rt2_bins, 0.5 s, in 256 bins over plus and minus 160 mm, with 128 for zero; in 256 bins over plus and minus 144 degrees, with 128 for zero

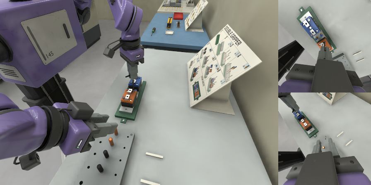R 449 -249 187, 33 63 -71, 88 -47 -1, 26. L 437 4 163, 3 3 -100, 74 -67 0, 4. Base. Camera 580 -408 471, -20 71 -68, 96 27 0

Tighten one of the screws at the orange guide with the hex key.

0 128 128 128 128 128 128 183 128 127 128 128 128 71 255 128 128 128
